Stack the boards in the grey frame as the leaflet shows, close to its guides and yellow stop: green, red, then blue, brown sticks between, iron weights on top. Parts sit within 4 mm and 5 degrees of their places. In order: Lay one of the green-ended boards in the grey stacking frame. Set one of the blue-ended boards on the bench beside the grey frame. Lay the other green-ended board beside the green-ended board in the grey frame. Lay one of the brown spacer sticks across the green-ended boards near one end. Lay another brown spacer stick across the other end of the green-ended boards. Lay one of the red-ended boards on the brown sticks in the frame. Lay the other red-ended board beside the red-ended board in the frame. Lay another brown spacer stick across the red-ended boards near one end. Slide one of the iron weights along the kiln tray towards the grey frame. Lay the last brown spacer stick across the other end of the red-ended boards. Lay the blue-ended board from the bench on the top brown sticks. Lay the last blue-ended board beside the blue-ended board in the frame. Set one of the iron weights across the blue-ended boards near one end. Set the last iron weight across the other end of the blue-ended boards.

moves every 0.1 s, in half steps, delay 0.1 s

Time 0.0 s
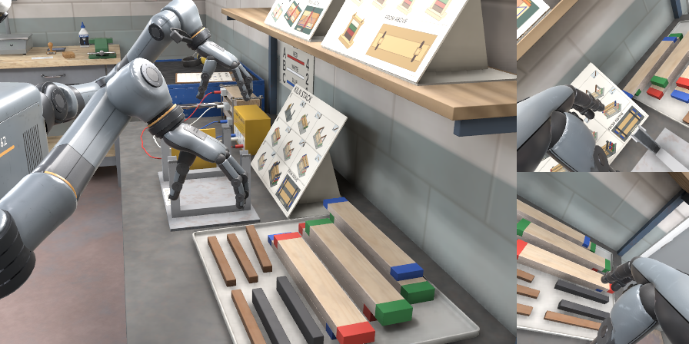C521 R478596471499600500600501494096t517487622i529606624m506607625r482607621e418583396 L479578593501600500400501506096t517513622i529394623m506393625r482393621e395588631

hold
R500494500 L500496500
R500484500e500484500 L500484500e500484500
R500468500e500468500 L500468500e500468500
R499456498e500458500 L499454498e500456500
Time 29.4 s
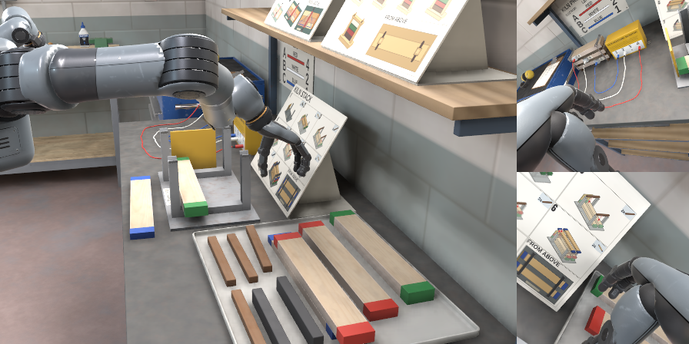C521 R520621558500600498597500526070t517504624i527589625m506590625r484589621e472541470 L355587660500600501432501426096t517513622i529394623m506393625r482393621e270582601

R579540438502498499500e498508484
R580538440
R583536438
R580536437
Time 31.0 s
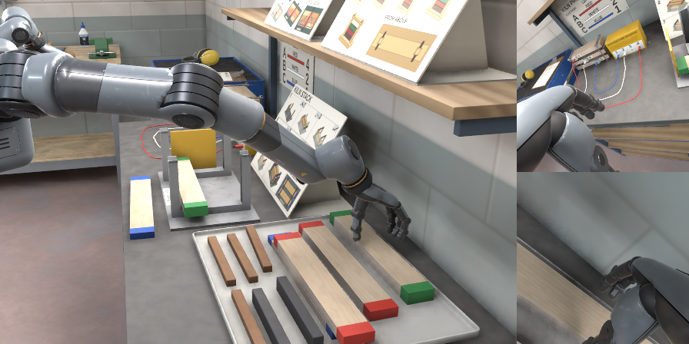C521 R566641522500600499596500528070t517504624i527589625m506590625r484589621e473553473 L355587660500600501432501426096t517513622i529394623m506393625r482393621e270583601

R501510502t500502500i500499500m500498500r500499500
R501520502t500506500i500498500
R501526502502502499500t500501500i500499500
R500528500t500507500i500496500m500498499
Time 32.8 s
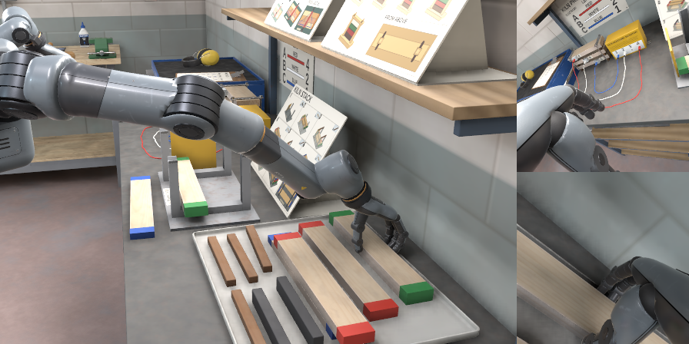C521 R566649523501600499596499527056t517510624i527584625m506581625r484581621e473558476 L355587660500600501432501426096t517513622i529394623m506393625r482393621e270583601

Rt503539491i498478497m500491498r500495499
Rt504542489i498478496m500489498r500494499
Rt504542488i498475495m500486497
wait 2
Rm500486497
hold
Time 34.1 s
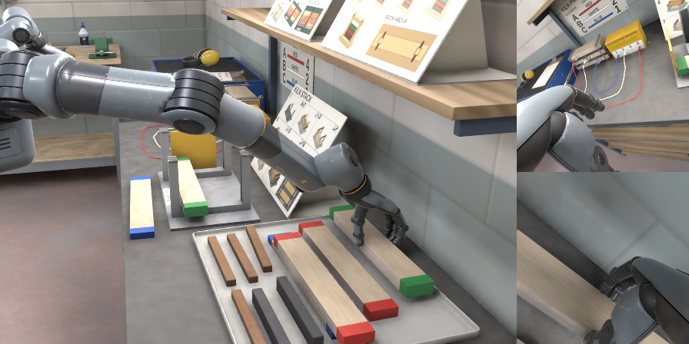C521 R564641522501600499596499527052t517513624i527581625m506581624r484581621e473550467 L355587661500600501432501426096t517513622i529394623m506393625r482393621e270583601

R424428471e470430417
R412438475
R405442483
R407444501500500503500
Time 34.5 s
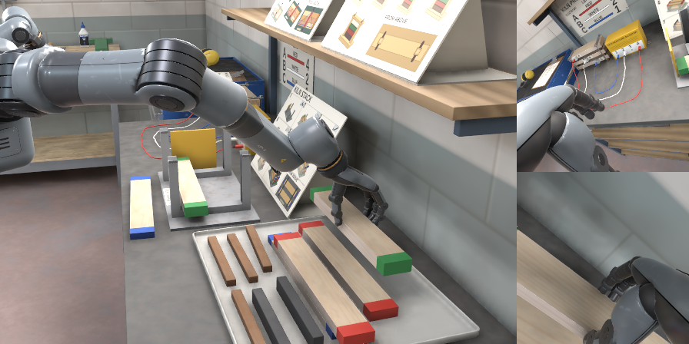C521 R550628516502600499596498527052t517513624i527581625m506581624r484581621e467539454 L355587660500600501432501426096t517513622i529394623m506393625r482393621e270582601

R414446526
R428448554
R443454577
R455460591
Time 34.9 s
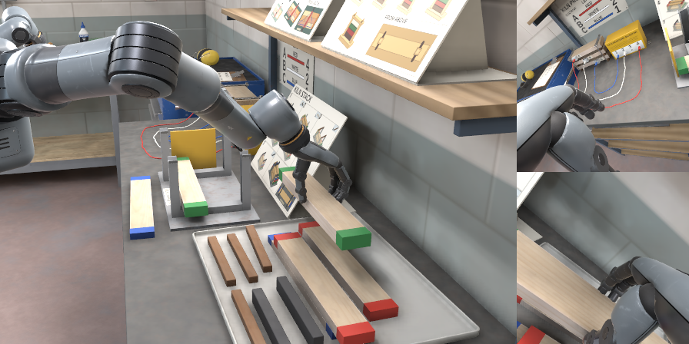C521 R530615524501600500596499527052t517513624i527581625m506581624r484581621e462533446 L355587660500600501432501426096t517513622i529394623m506393625r482393621e270582601

R461464599498500501500
R462468598498502501500e530504558
R461470599e530504568
R459472598e526502569
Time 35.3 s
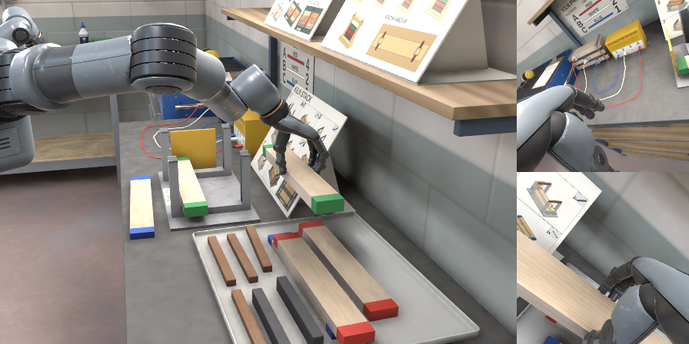C521 R522608543501600499597500526052t517513624i527581625m506581624r484581621e467534455 L355587660500600501432501426096t517513622i529394623m506393625r482393621e270583601

R457474597
R451478597
R450480592
R446482593
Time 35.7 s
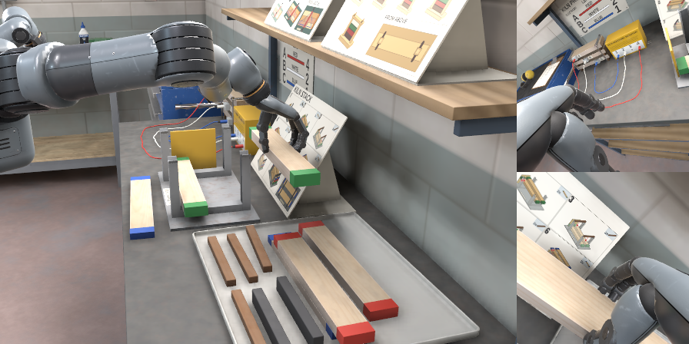C521 R512603567500600499597500526052t517513624i527581625m506581624r484581621e472535474 L355587660500600501432501426096t517513622i529394623m506393625r482393621e270583601

R441484590500502500500e506500582
R436484588e500498584
R432488586e494500583
R431494584e490508584
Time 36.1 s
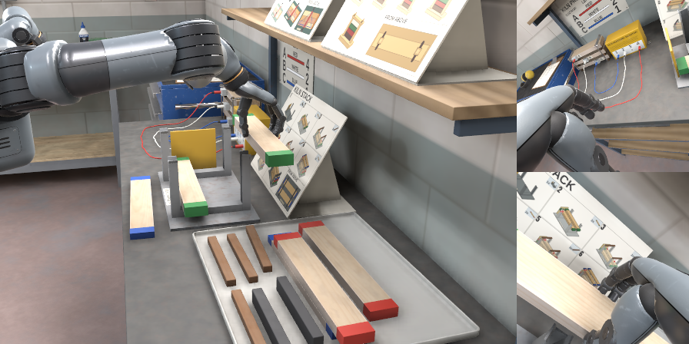C521 R498600587500600498597500525052t517513624i527581625m506581624r484581621e473536493 L355587660500600501432501426096t517513622i529394623m506393625r482393621e270583601

R430498583e484506584
R428504579e478506583
R427510575
R435510563
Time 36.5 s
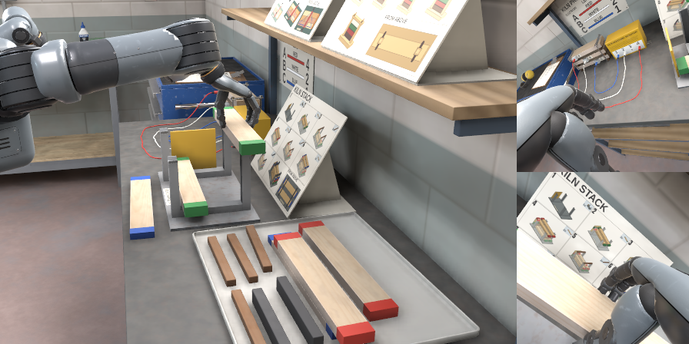C521 R483600605500600498597500525052t517513624i527581625m506581624r484581621e468538512 L355587660500600501432501426096t517513622i529394623m506393625r482393621e270582601

R450512549503500500500
R471510528
R489504509
R500498500500500500500
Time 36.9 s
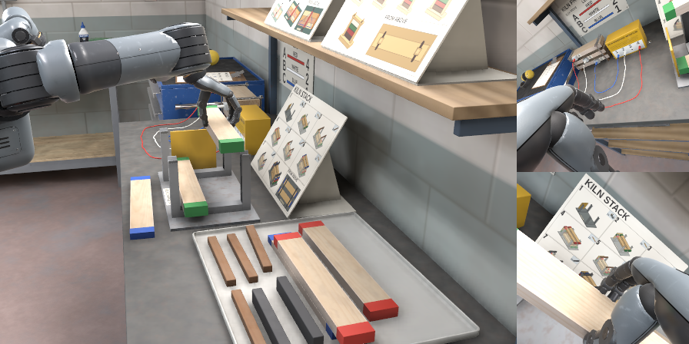C521 R474603615500600499597500525052t517513624i527581625m506581624r484581621e465540519 L355587661500600501432501426096t517513622i529394623m506393625r482393621e270582601

hold
R499498498
hold
R499500498
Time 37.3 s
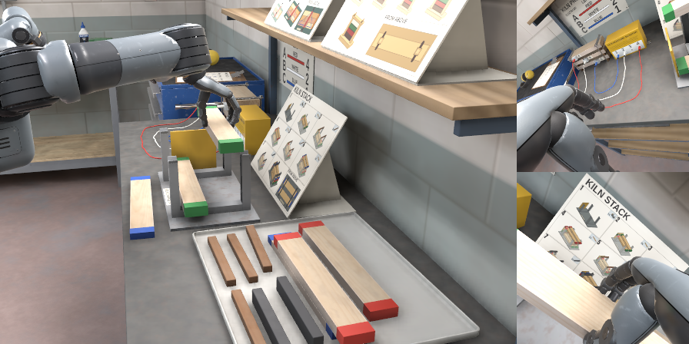C521 R474603615500600499597500524052t517513624i527581625m506581624r484581621e465541519 L355587660500600501432501426096t517513622i529394623m506393625r482393621e270582601

R502510496501502502500
R503524495
R502544496e500514503
R500562500e498526507
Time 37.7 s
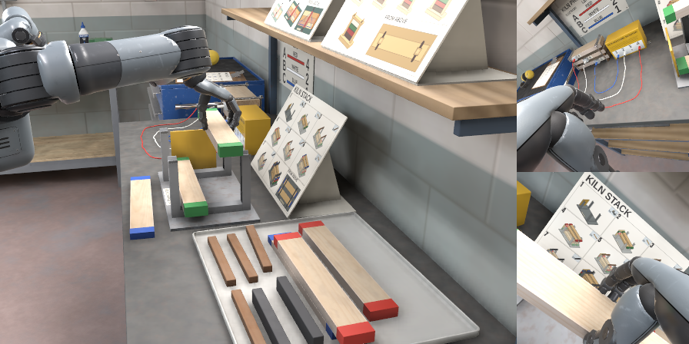C521 R474606614500600500597501524052t517513624i527581625m506581624r484581621e465542519 L355587660500600501432501426096t517513622i529394623m506393625r482393621e270582601

R498578501e497536510
R500586500e494540515
R499588498e491542512
R499580498e492544509
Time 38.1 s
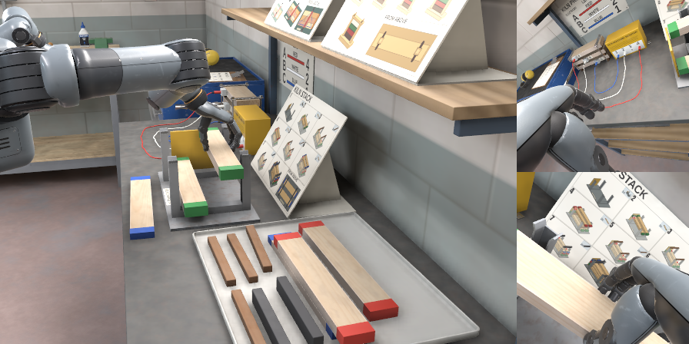C521 R474623614500600499597501524052t517513624i527581625m506581624r484581621e464549521 L355587660500600501432501426096t517513622i529394623m506393625r482393621e270583601

R498570501e488538514
R498556504
R500538503
R497526500
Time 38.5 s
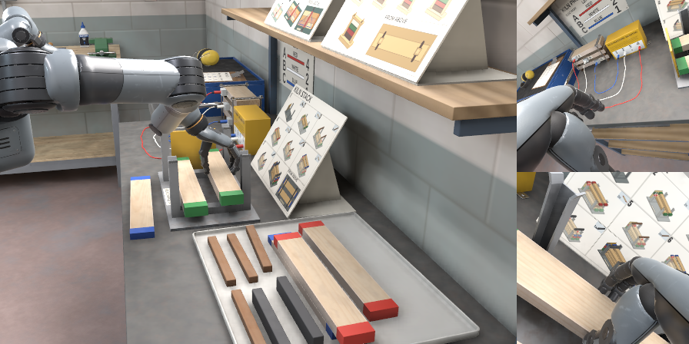C521 R474640615500600499597501524052t517513624i527581625m506581624r484581621e461559524 L355587660500600501432501426096t517513622i529394623m506393625r482393621e270582601

R500512500t505542487
hold
hold
hold
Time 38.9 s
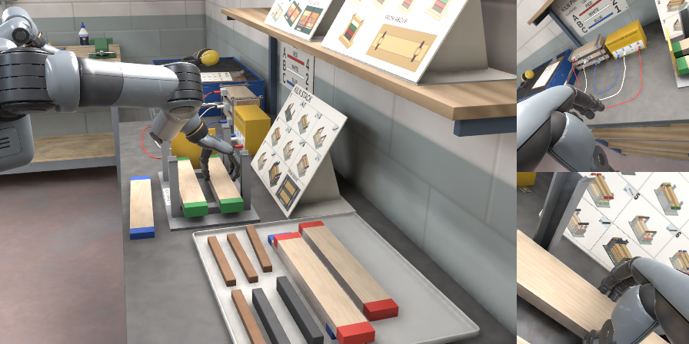C521 R474643615500600500597500524052t517513624i527581625m506581624r484581621e461560525 L355587660500600501432501426096t517513622i529394623m506393625r482393621e270582601

R499500498t502522497i499487499m500493499r500497500
Rt499500500i500499500m500499500r500500501
Rt500499500i500501500m500501500r500501500
Rt500499500i500502500m500502500r500502500
Rt500499500i500502500m500503500r500503499
Rt500498500i500503500m500503500r500503500
Rt500492499i501508500m500508500r499508500
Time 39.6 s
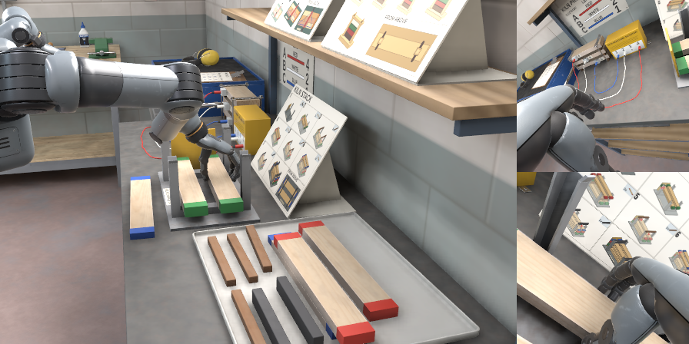C521 R474643615500600500597500524058t517509624i527583625m506584625r484584621e461560525 L355587660500600501432501426096t517513622i529394623m506393625r482393621e270582601

Ri501508500m500508500r499508500
Rt500495500i500505500m500505500r500505500
Rt500499500i500500499m500500499r500501500
Rt500501500m500498500r500499500
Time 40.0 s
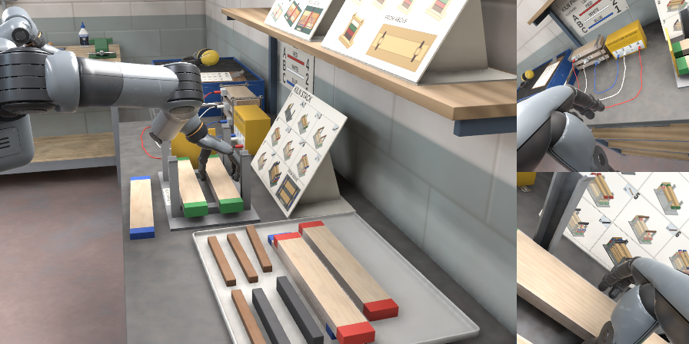C521 R474643615500600500597500524071t517503623i527590625m506590624r483591621e461560525 L355587660500600501432501426096t517513622i529394623m506393625r482393621e270582601

Ri500499500m500499500
Rt500501500r500499500
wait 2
R500494500 L500494500
R500482500e500480500 L500482500e500484500
R500466500e498462501 L500466500e500466500
R500452500e500454500 L499454498e500456500
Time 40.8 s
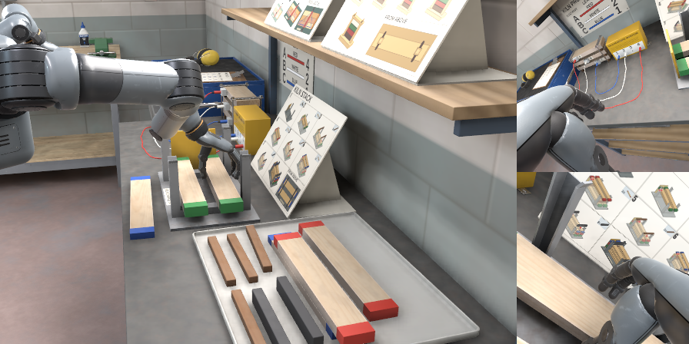C521 R474640615500600500597500524069t517504623i527589625m506590624r484590621e461559525 L355584661500600501432501426096t517513622i529394623m506393625r482393621e270581602

R499450498e502454499 L499450498e500454503
R500454500e502456499 L500454500e500458503
R500464500e500464500 L500464500e500464500
R500478500e498474501 L500478500e498472494
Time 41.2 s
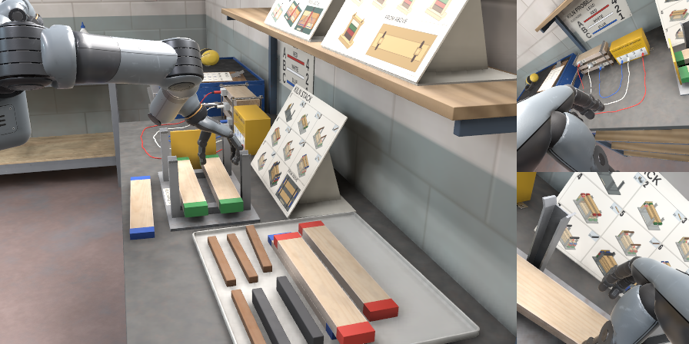C521 R474629615500600500597500524069t517504623i527589625m506590624r484590621e461547524 L355573660500600501432501426096t517513622i529394623m506393625r482393621e270569602

Re497488505
hold
hold
hold
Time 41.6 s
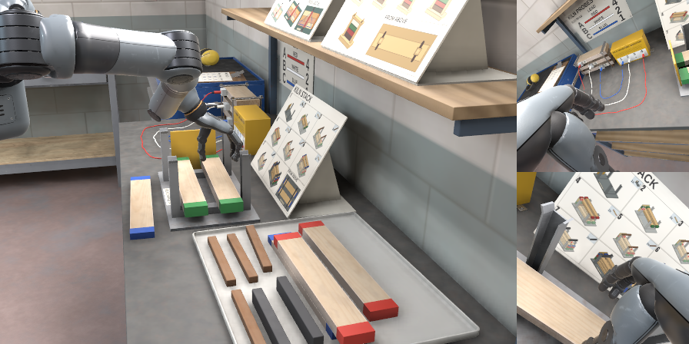C521 R474628615500600499597500524069t517504623i527589625m506590624r484590621e461545525 L355572660500600501432501426096t517513622i529394623m506393625r482393621e270567601

hold
R499478496t500506500i500495500m500494500r500494500
R496458488t500512500i499490500m500489500r501489500
R488452461t500513500i499489500m500488500r501488500
R478458433498500501500t500512500i499489500m500488500r501488500
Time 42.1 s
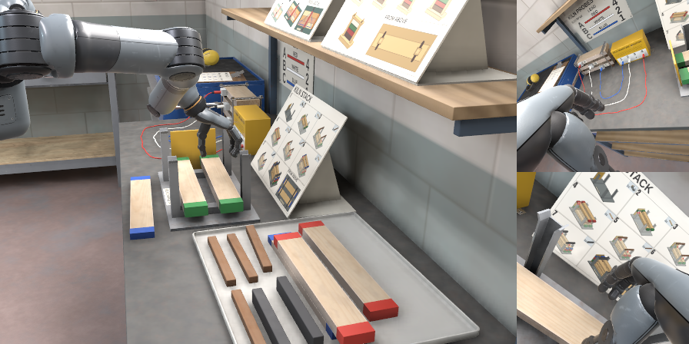C521 R473623614500600500597500524060t517509623i527585625m506585625r484585621e462542523 L355572661500600501432501426096t517513622i529394623m506393625r482393621e270567601

R478470410494500499500t500510500i499488500m500488500r501488500e535464437
R481486398493498498500t500509500i499495500m500495500r500495500e531466433
R490500393492498499500t500502500i499494500m500495500r500495500
R499510392492500499500t500502500
